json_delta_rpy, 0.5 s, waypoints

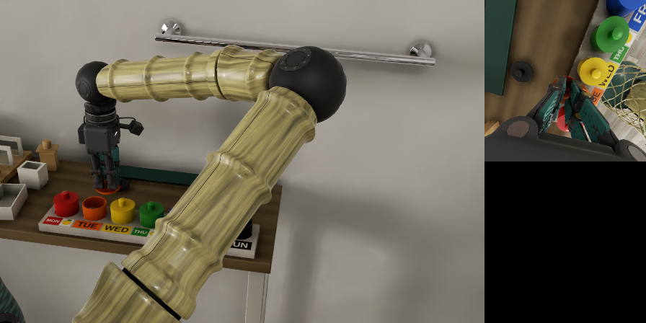R 651 -36 90, 1 0 -100, -100 -8 -1, 10. Camera -300 -463 714, 87 11 -49, 16 -99 5

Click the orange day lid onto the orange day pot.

{"arm": {"position": {"x": -39.4, "y": 17.0, "z": -2.4}, "rotation": {"roll": 0.1, "pitch": 0.3, "yaw": 0.0}, "grip": 0.00}}
